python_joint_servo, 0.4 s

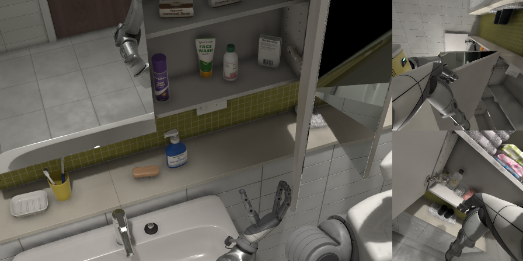R joints 90 75 -48 103 -97 93 -132, 575 -239 1403, 0 0 -100, 100 0 0, 104, tips 9 -10 133, 25 112 135, 7 113 135, -11 113 131. L joints -26 13 17 134 145 -58 144, 384 240 1200, 60 -5 80, 6 100 2, 104, tips 9 10 133, 25 -110 136, 6 -112 135, -12 -113 132. Torso joints 860. Camera -566 645 2489, 68 -16 -71, -25 -97 -3
right.servo_j([1.566, 1.302, -0.840, 1.796, -1.689, 1.630, -2.300])
right.gripper.move(0.104)
right.move_thumb(0.009, -0.010, 0.133)
right.move_index(0.025, 0.112, 0.135)
right.move_middle(0.007, 0.113, 0.135)
right.move_ring(-0.011, 0.113, 0.131)
left.servo_j([-0.462, 0.219, 0.304, 2.346, 2.531, -1.017, 2.507])
left.gripper.move(0.104)
left.move_thumb(0.009, 0.010, 0.133)
left.move_index(0.025, -0.110, 0.136)
left.move_middle(0.006, -0.112, 0.135)
left.move_ring(-0.012, -0.113, 0.132)
torso.move(0.860)

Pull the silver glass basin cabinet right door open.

left.servo_j([-0.485, 0.225, 0.216, 2.367, 2.539, -1.013, 2.485])
left.move_index(0.025, -0.113, 0.135)
